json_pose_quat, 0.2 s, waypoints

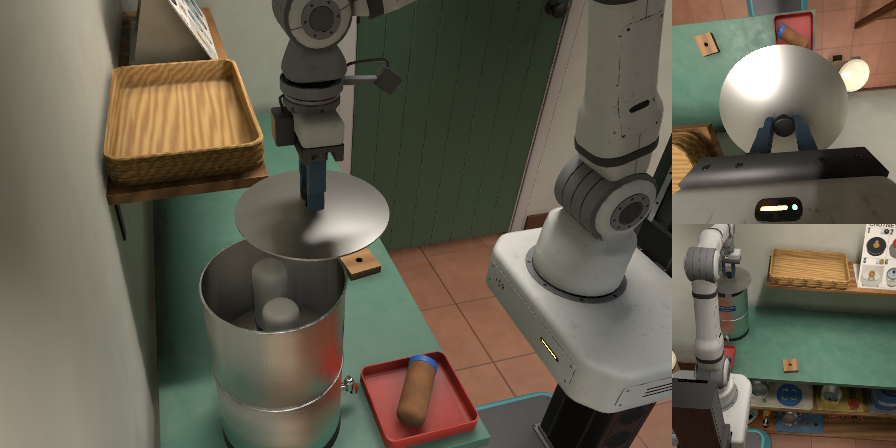R 529 12 419, 0 0 -100, 0 100 0, 29. Camera 664 576 797, -23 -77 -59, -96 27 2
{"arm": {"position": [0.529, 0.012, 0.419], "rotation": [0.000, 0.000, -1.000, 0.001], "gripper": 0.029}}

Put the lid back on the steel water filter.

{"arm": {"position": [0.572, 0.030, 0.397], "rotation": [-0.003, 0.000, -1.000, 0.000], "gripper": 0.000}}
